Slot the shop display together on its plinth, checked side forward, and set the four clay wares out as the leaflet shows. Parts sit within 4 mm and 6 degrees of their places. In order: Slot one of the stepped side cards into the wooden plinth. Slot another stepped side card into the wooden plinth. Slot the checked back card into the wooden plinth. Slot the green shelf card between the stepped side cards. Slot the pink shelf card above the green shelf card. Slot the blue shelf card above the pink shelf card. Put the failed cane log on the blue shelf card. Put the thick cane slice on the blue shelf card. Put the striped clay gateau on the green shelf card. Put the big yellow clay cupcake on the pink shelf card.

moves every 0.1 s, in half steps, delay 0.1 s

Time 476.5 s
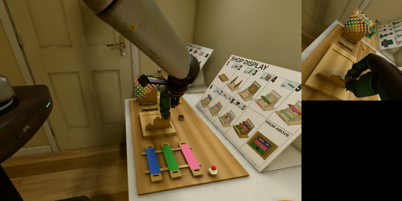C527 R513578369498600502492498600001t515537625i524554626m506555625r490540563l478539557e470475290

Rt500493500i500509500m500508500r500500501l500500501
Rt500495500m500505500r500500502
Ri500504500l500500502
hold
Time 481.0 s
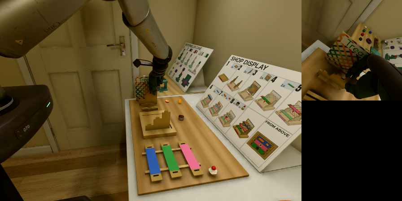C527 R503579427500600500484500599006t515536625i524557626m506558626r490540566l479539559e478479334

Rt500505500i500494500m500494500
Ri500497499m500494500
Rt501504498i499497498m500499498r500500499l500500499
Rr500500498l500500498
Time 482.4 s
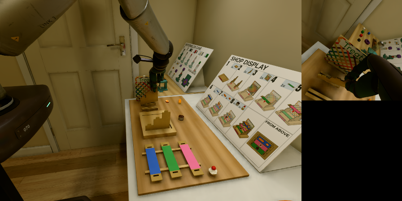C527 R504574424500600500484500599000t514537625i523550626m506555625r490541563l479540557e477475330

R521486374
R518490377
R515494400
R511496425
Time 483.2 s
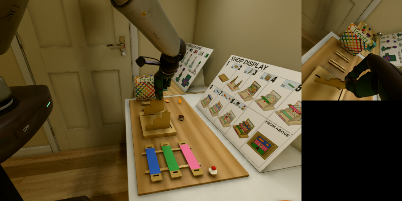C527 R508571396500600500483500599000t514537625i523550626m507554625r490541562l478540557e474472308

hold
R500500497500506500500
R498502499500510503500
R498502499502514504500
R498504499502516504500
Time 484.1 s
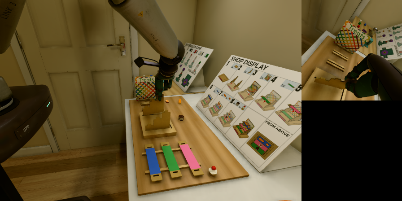C527 R509572396497600501495499600000t514537625i523550626m507554625r490541562l478540557e473471308

R498508499502516504500
R498510499500512503500
R498508499502508501500
hold
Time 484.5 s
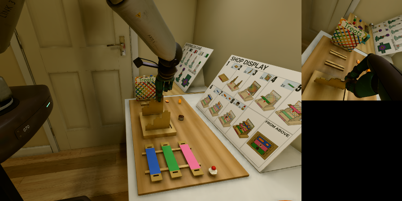C527 R508573396494600502504498600000t514537625i523550626m507554625r490541562l478540557e473470309

hold
hold
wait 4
R498502499
R498506499
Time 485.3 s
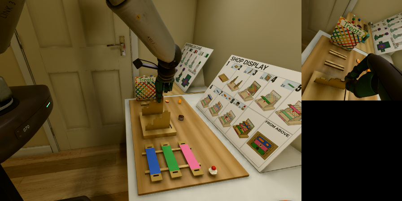C527 R508574396494600502506498600000t514537625i523550626m507554625r490541562l478540557e473471308

R498510499
R498514499
R498516499
R498518499502500501500
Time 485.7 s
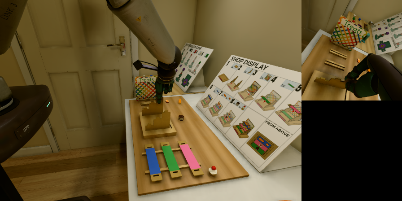C527 R508576396494600502506498600000t514537625i523550626m507554625r490541562l478540557e474472309

hold
R500506497
hold
hold
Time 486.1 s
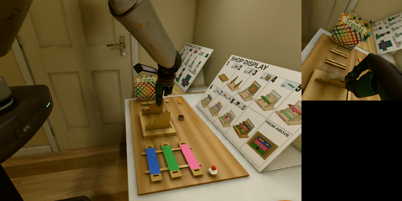C527 R508578396493600503506497600000t514537625i523550626m507554625r490541562l478540557e475473308

hold
Rt501502499i500501500m500499499
Rt499500500i500501500m500500501
Rt500498500i500502501m500502500
Rt500496500i500506501m500505500
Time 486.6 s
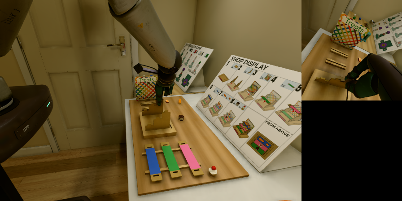C527 R508578396493600503506497600001t514536625i523550625m507554625r490541562l478540557e475474308

Rt501492500i501514501m500508500r500500501l500500501
Ri500510499m500506500r500500502
Rt501498500i501509499l500500502
Rt501502500i501504500r500500502
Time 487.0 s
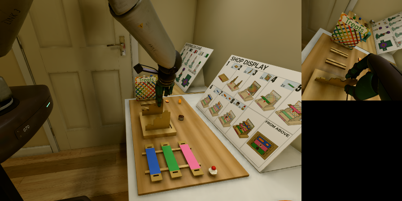C527 R508578396493600503506497600015t514529625i523559626m507562625r490541563l478540557e475474308

Ri501502500
Rl501499501
Rr500499501
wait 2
R498486499
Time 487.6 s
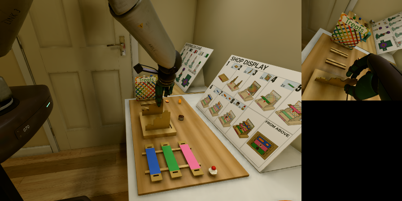C527 R508578396493600503506497600016t515531625i524562625m507562625r490540566l479539559e475474308

R499470502
R495444509500498500500
R490420523498496499500
R481406549498492496500
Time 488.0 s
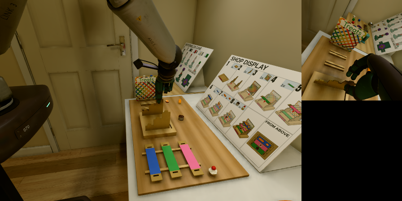C527 R508573397493600503506497600016t515531625i524562625m507562625r490540566l479539559e473471308

R472402574498486496500
R464418597498484496500
R460436611498484496500
R456460623498484493500
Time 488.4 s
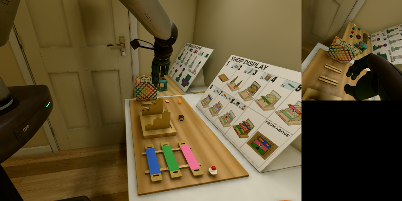C527 R504558409495600501498499600016t515531625i524562625m507562625r490540566l479539559e469463315

R451480630498482493500
R450492631498482493500
R453500624499484494500
R465510592498488496500
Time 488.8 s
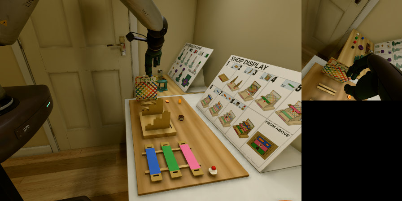C527 R497555430498600499489501599016t515531625i524563625m507562625r490540566l479539559e468463331

R477518555500492497500
R489518524
R497510508501498498500
R496502502
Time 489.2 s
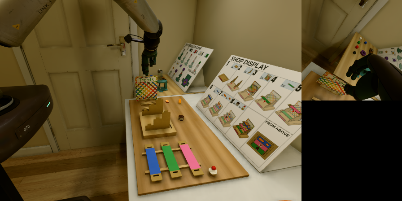C527 R494558440500600498484501599016t515531625i524563625m507562625r490540566l479539559e469466341

hold
hold
hold
R499506494506498499500
R499516492508498499500
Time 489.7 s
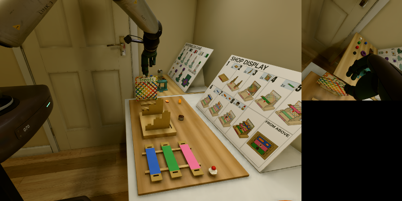C527 R493558440500600499484501599016t515531625i524563625m507562625r490540566l479539559e469467342

R499530489508500499500
R499540492506500499500
R498546496
R497548498
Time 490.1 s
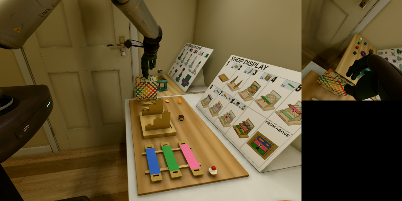C527 R493562439500600503483498599016t515531625i524563625m507562625r490540566l479539559e471469339

R497538498
R497528498
R500516497
hold
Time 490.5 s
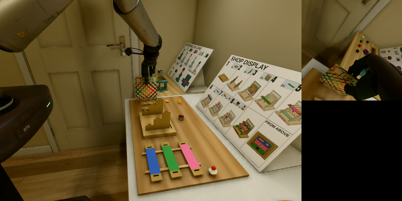C527 R493569439500600503483497599016t515531625i524563625m507562625r490540566l479539559e474473340

hold
hold
Rt500507499i500495500m500495500
hold
Rt500506500i500495500m500495500
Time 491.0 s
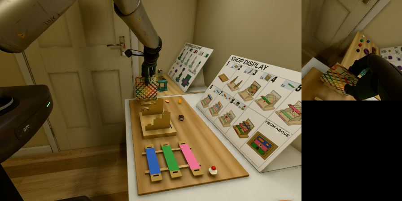C527 R493570439500600503483497599013t515533625i524562625m507561625r490540566l479539559e474474340

Rt500504500i500495500m500495500
Rt500503500i500495500m500495500
Rt500504500i500494500m500494500
Rt500503499i499499499m499499499
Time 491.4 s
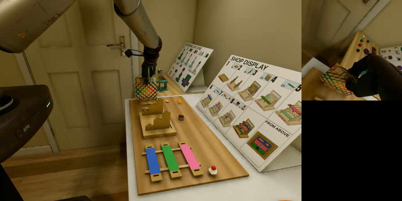C527 R493570439501600503483497599001t515539625i524555626m507555626r490540566l479539559e474474340

Rr500501498l500500499
Rl500500498
Rr500500498
hold
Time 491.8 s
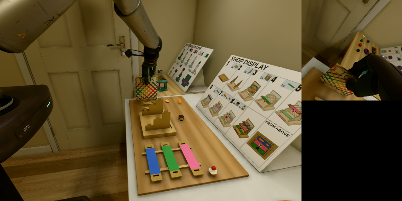C527 R493570439500600503483497599001t515539624i524555625m506555625r490541564l478539558e474474340

hold
R498480499r500501499l501501499
R498464496500502500500
R507458485500510500500
R517466472500522500500
